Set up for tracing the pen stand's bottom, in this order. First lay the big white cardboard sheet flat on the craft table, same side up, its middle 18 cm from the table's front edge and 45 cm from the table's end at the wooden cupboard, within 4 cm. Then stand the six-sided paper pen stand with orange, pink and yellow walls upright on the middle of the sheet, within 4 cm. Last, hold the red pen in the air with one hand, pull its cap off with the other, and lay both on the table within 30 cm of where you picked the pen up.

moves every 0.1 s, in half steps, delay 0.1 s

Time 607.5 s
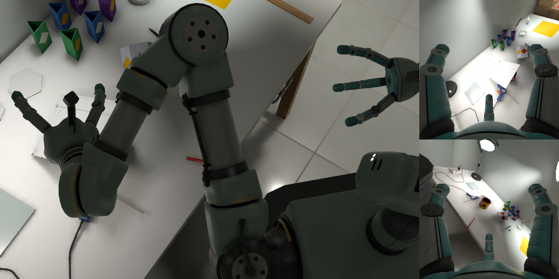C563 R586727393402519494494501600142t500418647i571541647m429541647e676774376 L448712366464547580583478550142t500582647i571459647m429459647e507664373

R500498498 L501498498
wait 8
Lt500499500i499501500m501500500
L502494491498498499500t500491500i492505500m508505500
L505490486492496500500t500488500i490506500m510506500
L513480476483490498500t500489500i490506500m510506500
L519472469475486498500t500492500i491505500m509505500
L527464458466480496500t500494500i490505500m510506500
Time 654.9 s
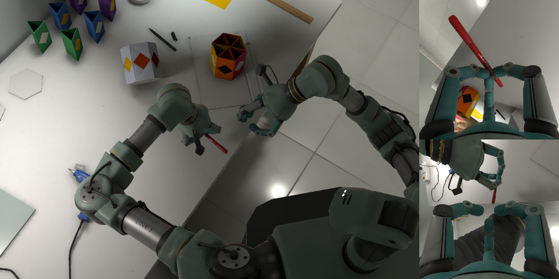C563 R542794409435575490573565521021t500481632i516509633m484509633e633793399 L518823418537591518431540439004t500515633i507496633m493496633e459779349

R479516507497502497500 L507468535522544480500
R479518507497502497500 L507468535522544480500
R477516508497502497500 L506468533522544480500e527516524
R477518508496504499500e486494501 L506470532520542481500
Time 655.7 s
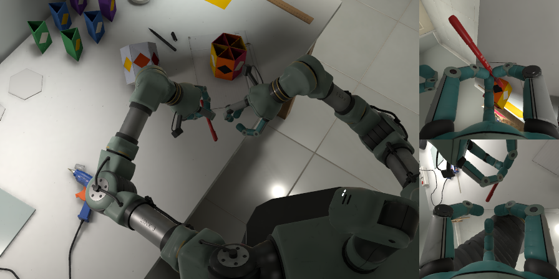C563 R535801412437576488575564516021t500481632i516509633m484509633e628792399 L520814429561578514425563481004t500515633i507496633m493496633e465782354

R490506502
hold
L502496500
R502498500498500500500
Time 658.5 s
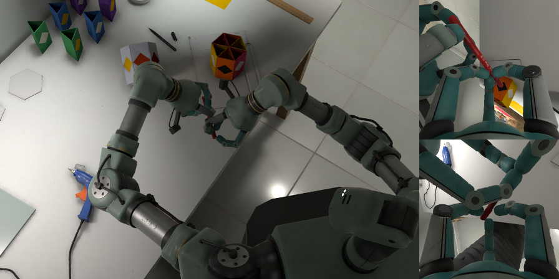C563 R523816410438577485575564519021t500481632i516509633m484509633e620797395 L520813429563577513425564485004t500515633i507496633m493496633e465782354

R501498498
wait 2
Rt500505500i496498500m504498500
hold
Rt500505500i495498500m505498500
Rt500499500i498499500m501500500
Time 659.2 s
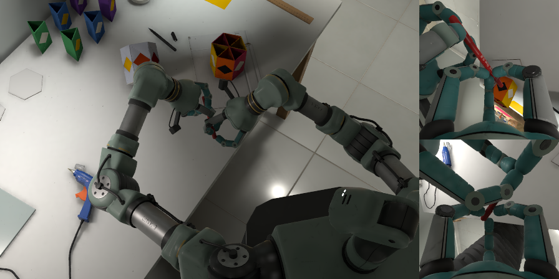C563 R523816410438577485575564519015t500485633i514508633m486508633e620797395 L520813429563577513425564485004t500515633i507496633m493496633e465782354

Rt500506495i491494493m509494493
Rt500513490i483489485m517489485
Rt500518486i479487478m521487479
Rt500517488i484488483m516488484
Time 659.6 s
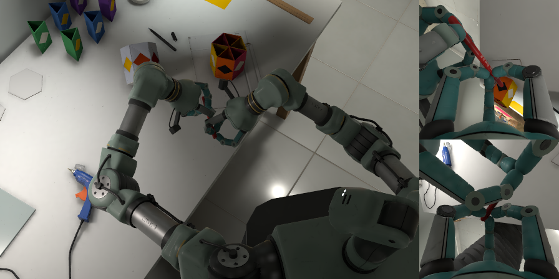C563 R523816410438577485575564519006t500486631i507507630m493507630e620797395 L520813429563577513425564485004t500515633i507496633m493496633e465782354

Rt500517489i484487483m514487486
Rm514486486 L502498500
R503496495 L502498501
Ri484486481 L501496504
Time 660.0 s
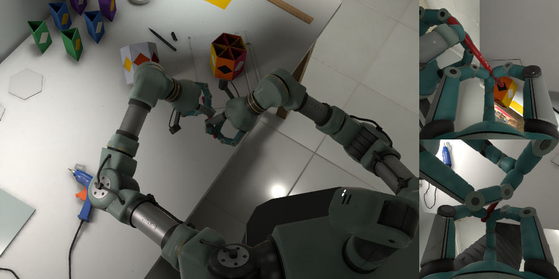C563 R523816410438577485575564519005t500487631i506507630m494507630e620797395 L520813429563577513425564485004t500515633i507496633m493496633e465782354

R504498493 L499496506
R504498491 L500496508
R505498486499498502500 L497496513
R504498483i484485480m513485486 L495496522t500494497i493504495m506504495
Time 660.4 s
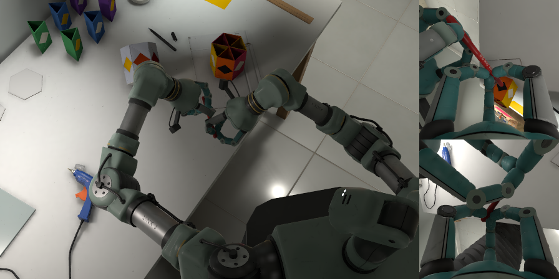C563 R523816410438577485575564519004t500487631i506507630m494507630e620797395 L520814430563577513425564485004t500515633i507496633m494496633e466782355

R507498478 L492496527i492505494m507504494
R507498471 L495496528
R510498473 L497496521t500493496i491506493m509505493
R508496473i484485479m512484486e511502501
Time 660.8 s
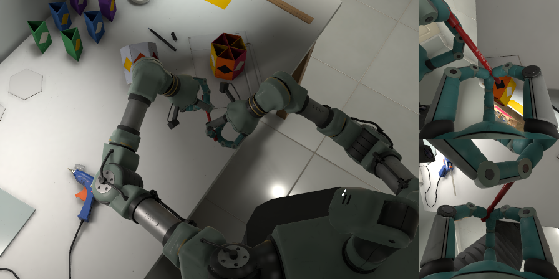C563 R524816407437576484574565519004t500487631i506507630m494507630e621799394 L519813434563576513425564485004t500514633i507495633m494496633e468781358

R507496480e512498505 Lt500492495i490506492m510506492
Li489507491m511507491
hold
Ri484485478m511484487 Lt500491494i489508490m511508490
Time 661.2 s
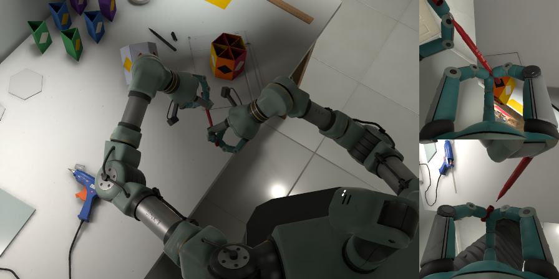C563 R524816404437576484574565519004t500487631i506507630m494507630e623799394 L519813435563577513425564485003t500514632i506496632m494496633e469781359

Lt500490494i488508490m512508489
Li488508489
Lt500489493i487509488m513509488
R502500501501500498500m510483488 L500498498500502502500m514509487
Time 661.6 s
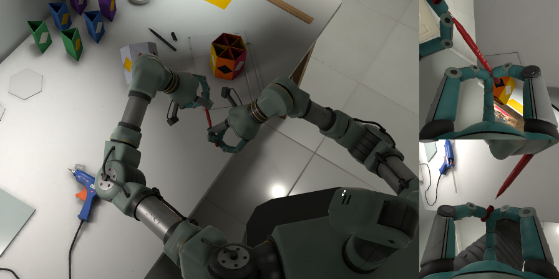C563 R524816404437576484574565519004t500487631i506507630m494507630e623799394 L519813435563577513425564485003t500514632i506495632m494496633e469781359

R503502505503500495500 L495502497499502506500t500488492i486509487
R505508511503500487500 L486508495497500513500i485510486m515510486
R507514521505500480500 L476516494495500522500m516510485
R507522529507500471500i484485477m509483489 L465526490493500531500t500487491i484510485m516511484
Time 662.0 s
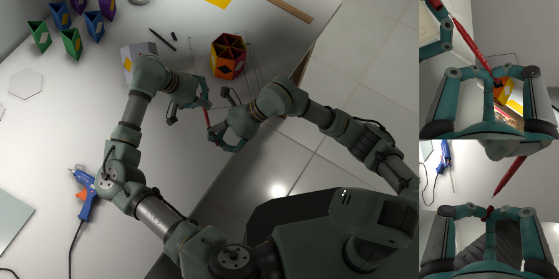C563 R525817406441579485577561520004t500487631i506507630m494507630e622797396 L517815435559580512422560484002t500514632i505495632m494496633e468780359

R508528539509500463500e469430534 L453534487493500537500i484511484
R509534545512500458500e459420535 L447540486490500544500t500486490i483511483m517511483
R510536549514500455500 L445540485491500546500m518511482
R512536549513500453500t501516489i484485476m508483490 L443540485491500546500t500485489i482512482m518512481
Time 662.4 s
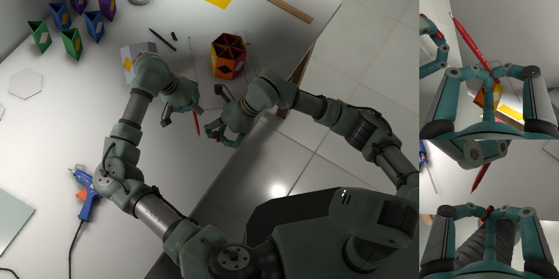C563 R526823412459590489588543522004t500487631i506507630m494507630e617786401 L508821433541591509411542482002t500514632i505495632m495496633e468777360

R512536549513500453500e433422514 L445540485491500546500i482512481m519512481
R512538549513502453500t501517488i483489481m509481487e425424506 L443540485491500546500t500484489i481512481m519512480
R510538551514502455500i484487482m509482487 L445540485491500546500t500484488i481513480m520513479
R511536547513502460500 L449542486490500544500i480513479m520513478
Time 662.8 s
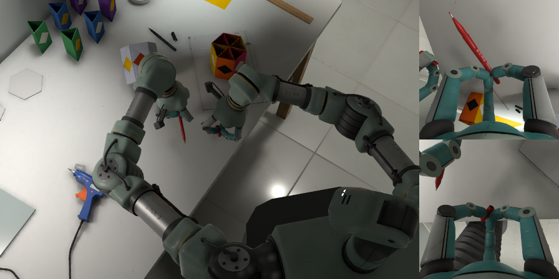C563 R528829420482598495595519524004t500487631i506507630m494506630e607775403 L499828431519598504404519481002t500513632i505495632m495495633e468775361

R510534539510500467500 L458542488493500537500t500483487i480513478m521513477
R509534529508500473500t501517488i484489481m508481487 L469540491495500528500m521514477
R506536517506500482500 L482538494496500517500t500482486i479514477m522514476
R504534509e463500482 L490536494499500511500i479514476
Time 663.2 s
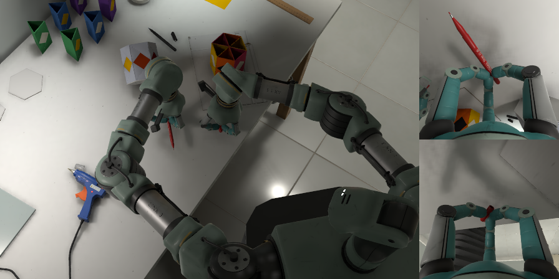C563 R530835426498600499597502524004t500487631i505506630m494506630e596770400 L492835430502600501402502480002t500513632i505495632m495495633e470776362

R503532503t501517487i484487481m509481487e478506487 L497532497
R504526499 L501526498
R503518497 L502518500
R503512497t501517488i484489481m507480488 L504510499
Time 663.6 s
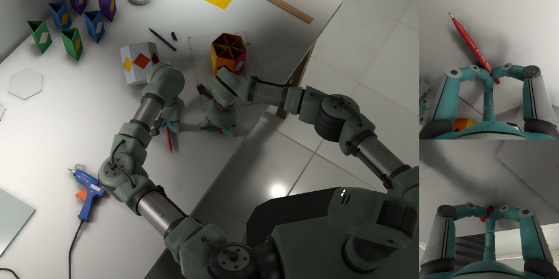C563 R530840427500600500597500524004t500487631i505506631m494506630e595771399 L492840430500600500402500480002t500513632i505495632m495495633e471779362

L501504498
Rt501518486i484488481m508481487
hold
hold
hold
